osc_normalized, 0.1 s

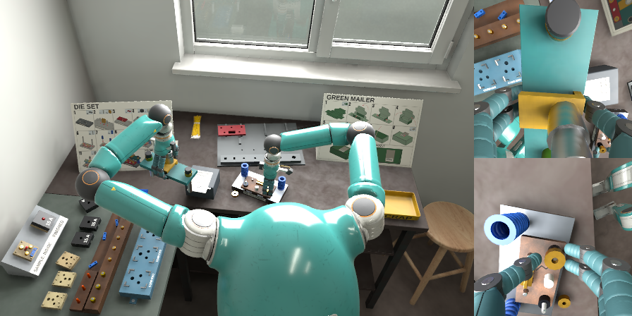R 470 -48 816, 0 0 -100, -94 34 0, 29, tips 0 -23 145, 12 23 147, -12 22 147. L 455 334 989, 0 0 -100, 84 -54 0, 65, tips 0 41 145, 12 -41 146, -12 -41 146. Base. Camera -542 209 1979, 71 -9 -69, -12 -99 1

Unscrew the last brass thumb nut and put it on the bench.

[-0.002, -0.006, 0.001, -0.003, 0.009, -0.320, 0.53, 0.000, -0.006, 0.006, 0.000, 0.000, 0.000, 0.000, 0.000, 0.000, 0.000, 0.000, 0.000, 0.000, 0.000, 0.000, 0.21, 0.000, 0.000, 0.000, 0.000, 0.000, 0.000, 0.000, 0.000, 0.000, 0.000, 0.000, 0.000]
